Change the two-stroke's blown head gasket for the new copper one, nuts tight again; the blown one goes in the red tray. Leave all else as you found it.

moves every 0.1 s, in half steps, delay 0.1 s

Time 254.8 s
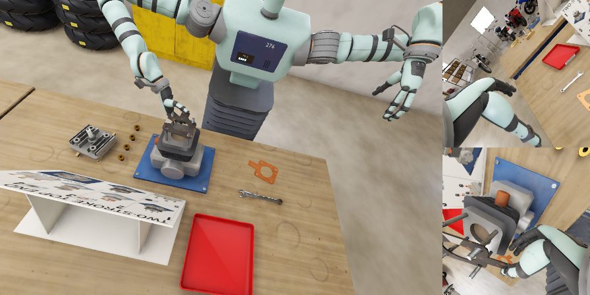C553 R497625367584499445501600499026t512514606i520553605m506553605e426565444 L628569352500600500515500599081t513510603i518411604m503410605e686553417

Rt501511499i500495500m500495500
Rt502511499i500495500m500495500
Rt502511499i500494500m500495500
R499502503t502510499i500495500m500495500
Rt503519497i499496498m499497498
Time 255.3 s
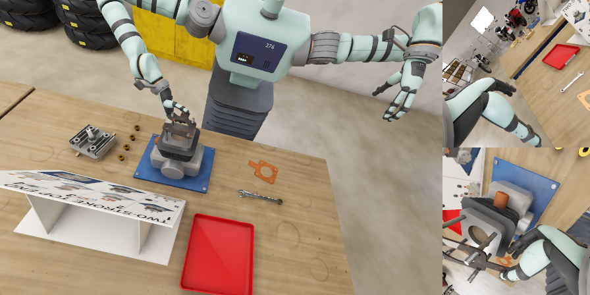C553 R497626367584499445500600499024t511508605i520545606m506545605e426566444 L628569351500600500515500599081t513510603i518411604m503410605e686553417

Rt504532493i497492495m499493495
Rt505543487i496489493m499490492
Rt506543485i497490494m499490493
Ri499494497m500495497
Ri500498499m500499500
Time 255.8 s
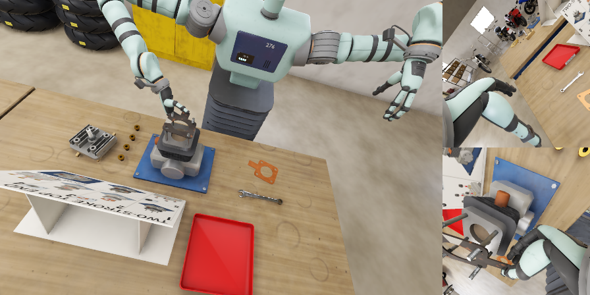C553 R498625367584499445500600499005t511514605i517531599m504532597e426565444 L628569352500600500515500599081t513510603i518411604m503410605e686553417

Ri500501500
Ri500501500
hold
hold
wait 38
R496514502495500504500
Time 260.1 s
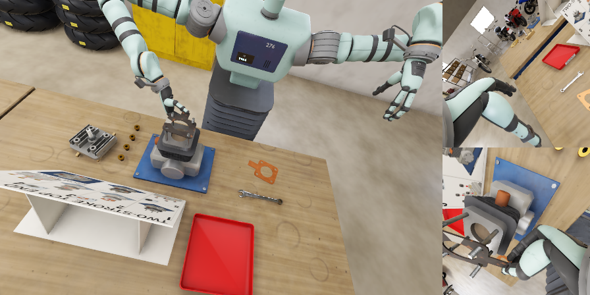C553 R498625367584499445500600499004t512515604i517531598m504532598e426565444 L628569352500600500515500599081t513510603i518411604m503410605e686553417

R496514500489500509500
R496512500485502511500
R496512502484502509500
R496510502485500506500
R496508502486500504500
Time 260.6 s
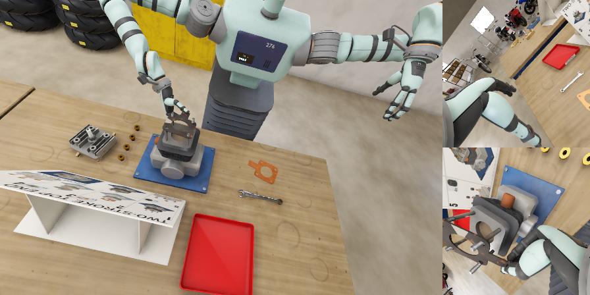C553 R498625367584499445493599486003t514516604i517531598m504532598e426564445 L628569352500600500515500599081t513510603i518411604m503410605e686553417

R496506502486502502500e501494493 Le499500498
R496502502487502501500
R496498502
R495496502
R495490502t502530487i500498499
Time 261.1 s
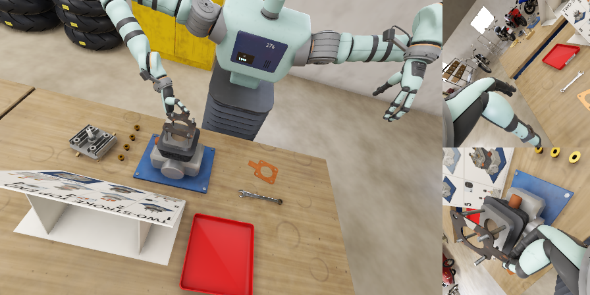C553 R498623367584494446491596475000t515523603i516532599m504532598e426563445 L628569351500600500515500599081t513510603i518411604m503410605e686553417

R495488502500500500500t502531486i499491497m499495499
R496490502t503528487i498487494m499494498
Rt503526488i495482490m499494498
Rt503525489i493480488m499495499
Rt503526488
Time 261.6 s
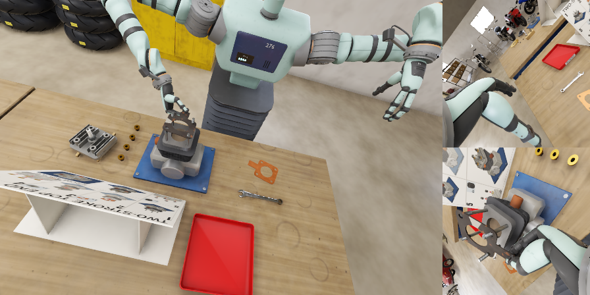C553 R497621367584494446490596475000t514529603i519538604m504528597e426562447 L628569351500600500515500599081t513510603i518411604m503410605e686553417

R499498498
R499502498507500497500e497510497 Le500498500
R497506499516500493500t504528487i492482488e496518502 Le499498498
R497508499518500490500
R497510499518498490500
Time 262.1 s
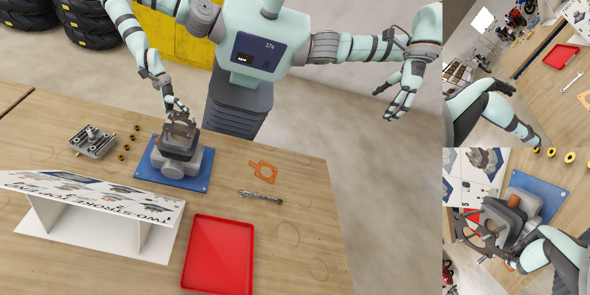C553 R497621367584496445493598481000t514528604i519535603m503526598e426563447 L628569352500600500515500599081t513510603i518411604m503410605e686553417

R497512499519498489500t505531486m500499499
R497518499521500493500
R497526499518500496500t504535482i496491494
R497524499513500499500i497494496
hold
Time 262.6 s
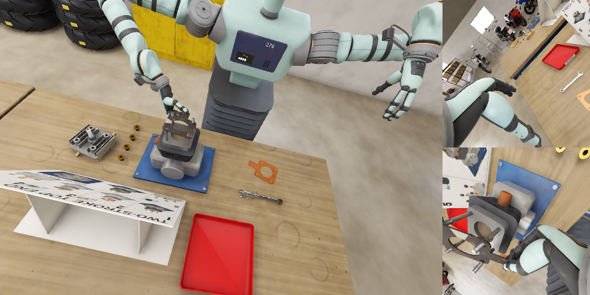C553 R497623367584498446500600497000t512520605i515528599m503525596e426565445 L628569352500600500515500599081t513510603i518411604m503410605e686553417

R498498496498500501500
R499498498497500499500i499498499
R499504498
hold
hold
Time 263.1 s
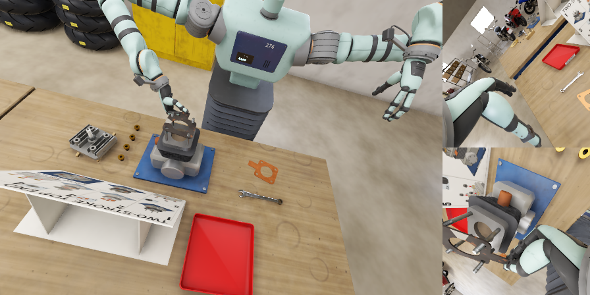C553 R497623367584498446501600497000t512522605i516530600m503526597e426565446 L628569352500600500515500599081t513510603i518411604m503410605e686553417

R499504498
R499502498i497494496
R500502500
R498500501t505537483
R498500501
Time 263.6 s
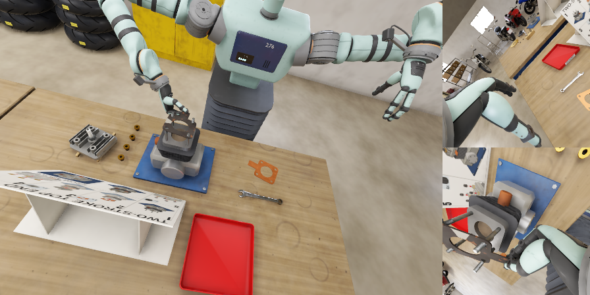C553 R497622367584498446501600497000t512523604i517531601m503526597e426565446 L628569352500600500515500599081t513510603i518411604m503410605e686553417

R498498501t505535483
R498498501i496491494
R500498500501500502500t505534484
R498494501495502504500
R498490501488502507500i495489493
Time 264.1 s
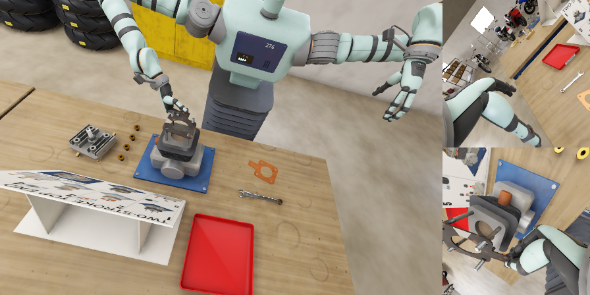C553 R497622367584499446500600497000t512526604i518533602m503526598e426564447 L628569351500600500515500599081t513510603i518411604m503410605e686553417

R500486500484500507500t504533484i494487491m499498498
R500484500480500504500t504531485i493485490
R500482500479500503500t504530486i492483489
R500480500481500502500
R500480500486500502500
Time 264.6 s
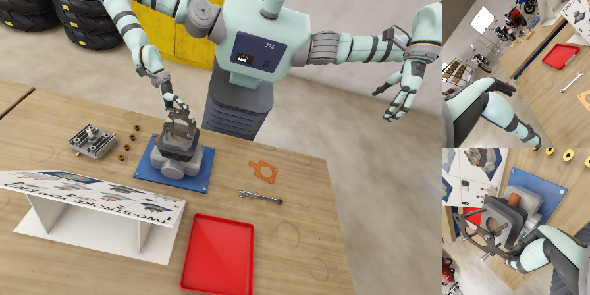C553 R497618367584493446495598481000t514529604i519536604m503526597e426562449 L628569351500600500515500599081t513510603i518411604m503410605e686553417

R500484500490500502500
hold
R500494500496500500500
hold
Ri492483489m500500501
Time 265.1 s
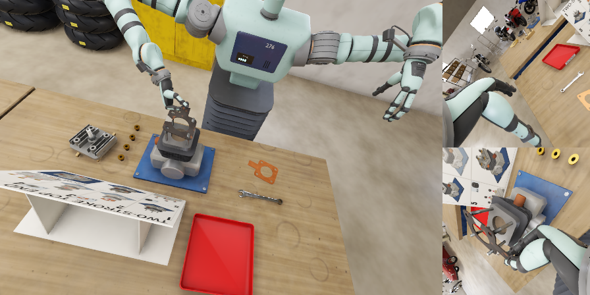C553 R497616367584491446494597475000t514528605i519537604m502525596e426562451 L628569351500600500515500599081t513510603i518411604m503410605e686553417

hold
R503496501497498499500
R503496501494498496500
R503498503490498493500i491480487
R503496503488496492500e492526508
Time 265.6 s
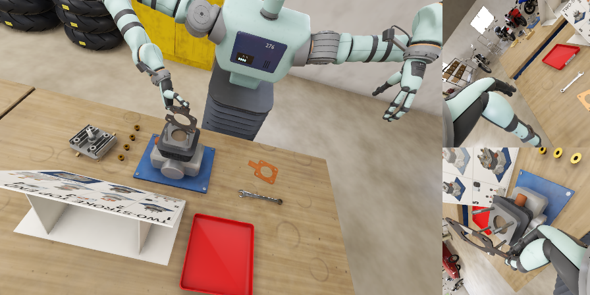C553 R497616367584489447496596472000t513530604i519537604m502525597e426562451 L628569351500600500515500599081t513510603i518411604m503410605e686553417

R501492502485496491500
R500488500485498491500t505522489i496492495m502506502
R497488499489500494500t506522488i497494496m501505501
R498488501492500497500m501503501
Rt506521487i495490494m500499500
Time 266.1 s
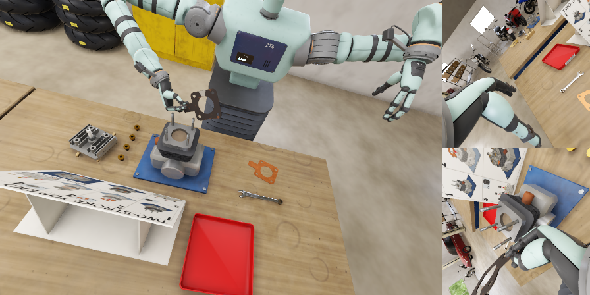C553 R497613367584477451503592462000t511542600i520537603m504529597e425570454 L628569351500600500515500599081t513510603i518411604m503410605e686553417

Rt505518488m500498499
hold
hold
hold
hold
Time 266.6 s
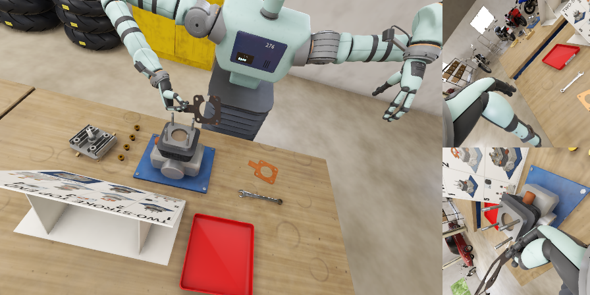C553 R497613367584477451503592461000t511543600i519537603m504529597e425570454 L628569351500600500515500599081t513510603i518411604m503410605e686553417

R500496504
hold
hold
R502496504502498499500
R502492505509500500500
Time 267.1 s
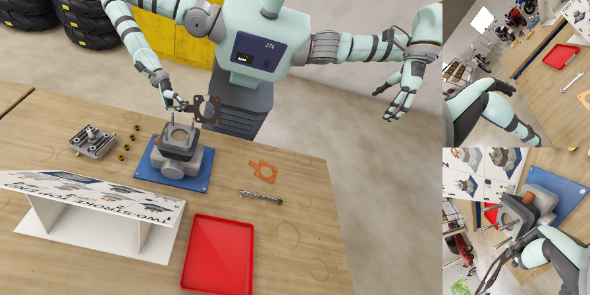C553 R497613367584477451503592462000t511543600i519537603m504529597e425570455 L628569351500600500515500599081t513510603i518411604m503410605e686553417

R503488507518502501500
R501484508524504500500
R500480509529504501500
R500480509531502502500
R499482507535502504500
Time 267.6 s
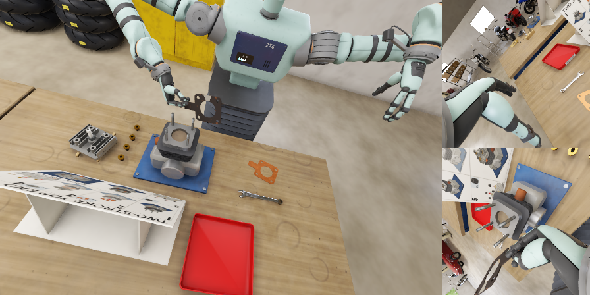C553 R498610369583491445501599485000t511543599i519537603m504529597e428558454 L628569351500600500515500599081t513510603i518411604m503410605e686553417

R498482505535502504500
R497482503535502504500
R500480504535498504500
R500480504537498504500
R502482504531498502500
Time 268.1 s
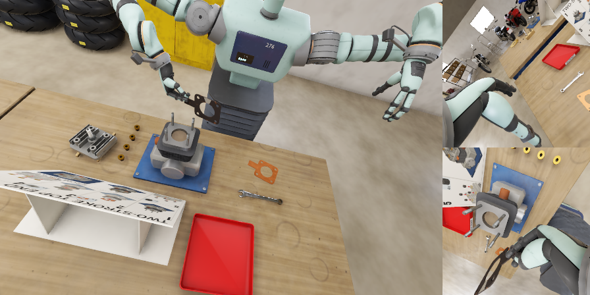C553 R497606370583514446496598519000t511543599i519537603m504529597e427559452 L628569351500600500515500599081t513510603i518411604m503410605e686553417

R502484504525496502500
R502488504516496502500
hold
hold
hold
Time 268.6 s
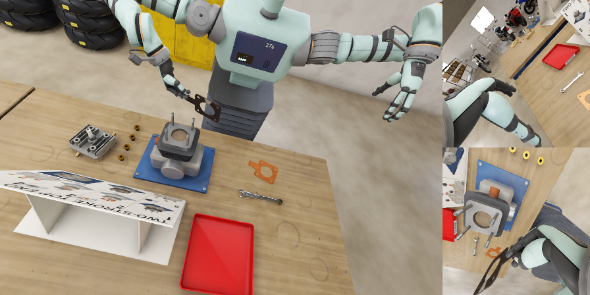C553 R497605370583522449494595532000t511543599i519537603m504529597e426562448 L628569351500600500515500599081t513510603i518411604m503410605e686553417

B500505499
B500517498
B501532497
R515494500 B501544495
B501552494
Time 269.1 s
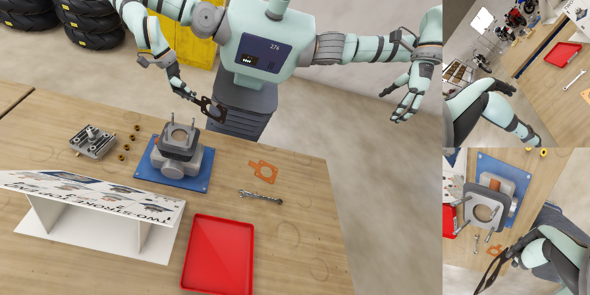C553 R508605369583522449495595532000t511543599i519537603m504529597e439563447 L638569349501600500516500599081t513510603i518411604m503410605e698553414

B501556494
B501555494
B501548494
B500538496
B500525498
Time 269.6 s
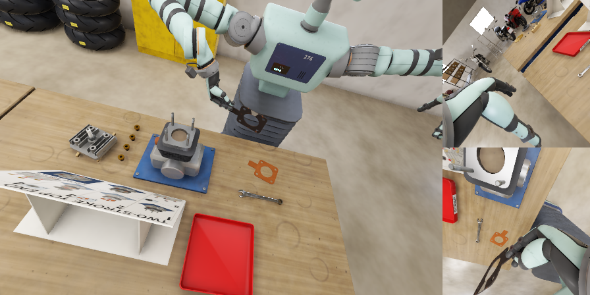C553 R534604365582522447495595532000t511543599i519537603m504529597e462562446 L664569342500600500518500598081t513510603i518411604m503410605e720553407

B500511499
hold
hold
hold
hold
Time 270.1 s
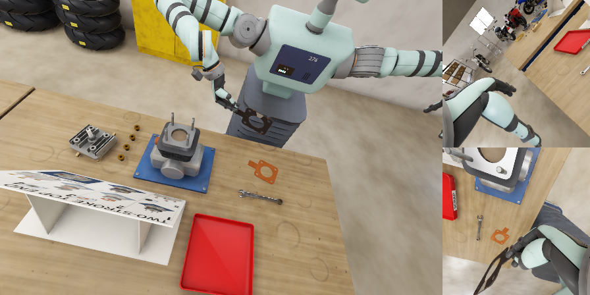C553 R536605365582522447496595532000t511543599i519537603m504529597e468562446 L665569342501600500518500598081t513510603i518411604m503410605e726552405

hold
hold
hold
hold
hold
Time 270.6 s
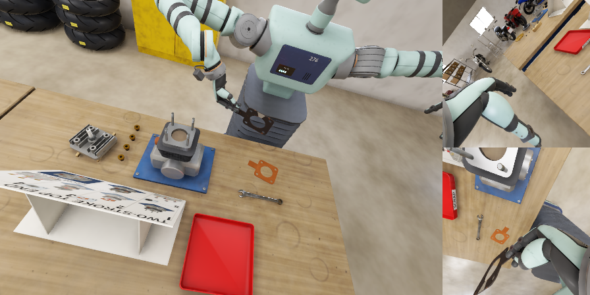C553 R537605365582522447495595532000t511543599i519537603m504529597e468562445 L667569341500600500518500598081t513510603i518411604m503410605e727553406

R500498491500496504500
R500498476499494513500
R499498452498490525500
R501498432497488534500
R501500419496488541500
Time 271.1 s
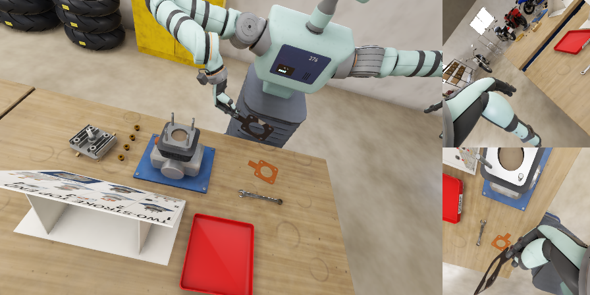C553 R536606355581536453477592530000t511543599i519537603m504529597e468572430 L666569342500600500518500598081t513510603i518411604m503410605e726552406

R503500413496486545500
R503498413494488546500
R503498413492492547500
R504500415492494547500
R502502416490494546500
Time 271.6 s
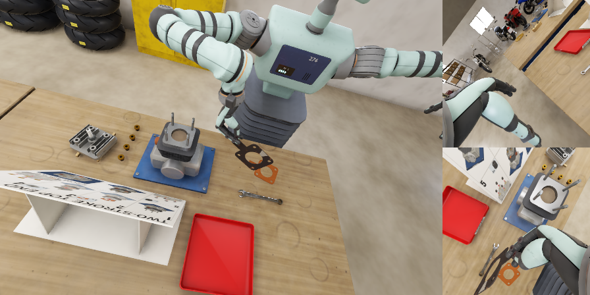C553 R537607333566563459440577522000t511543599i519537603m504529597e476572406 L667569341500600500518500598081t513510603i518411604m503410605e727553406

R502504414489496544500
R502508416489498544500
R501514423486500543500
R501518428485500540500
R501524432487502534500
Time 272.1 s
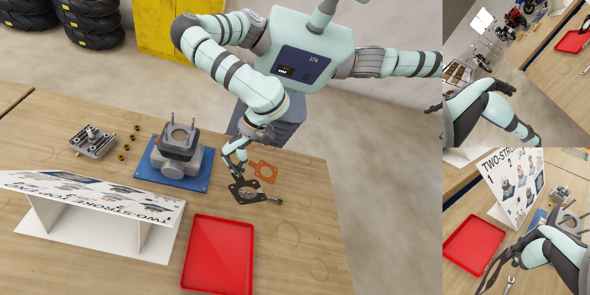C553 R537612309538580454414549513000t511544599i519537603m504529597e494566386 L667569341500600500518500598081t513510603i518411604m503410605e727553406

R500528436485504531500
R501532438485504531500
R500536441487504530500e571512462
R501540443486504528500e578512464
R500538441483506527500e586522467
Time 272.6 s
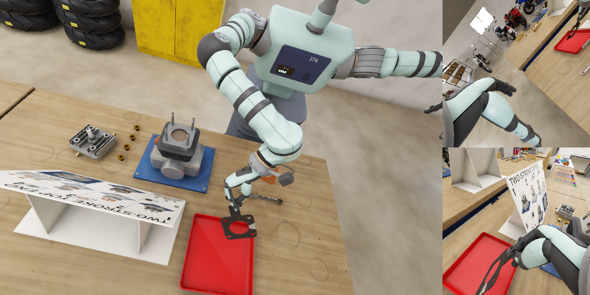C553 R537623289510582443403521512000t511544599i519537603m504529597e517569372 L667569341500600500518500598081t513510603i518411604m503410605e727553406

R499538444484508524500e592534471
R501534447484506522500e596544475
R500524461486504517500
R498512477490502511500
R497506493496502506500
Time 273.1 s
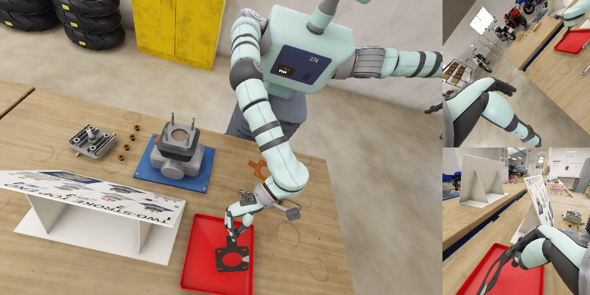C553 R537631276494575434401506516000t511544599i519536603m504529597e535577368 L667569341500600500518500598081t513510603i518411604m503410605e727553406

R496500502
hold
hold
hold
hold
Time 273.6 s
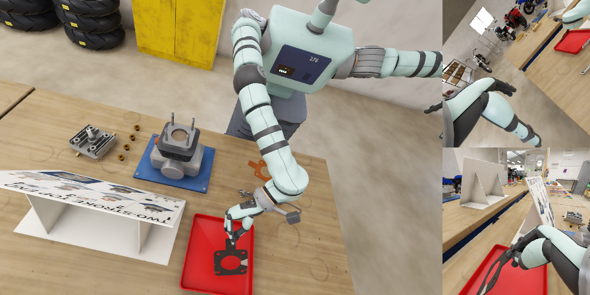C553 R537632275492575434401504516000t511544599i519536603m504529597e539580368 L667569341500600500518500598081t513510603i518411604m503410605e727553406

hold
R495496504
hold
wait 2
R501508502
R502522499
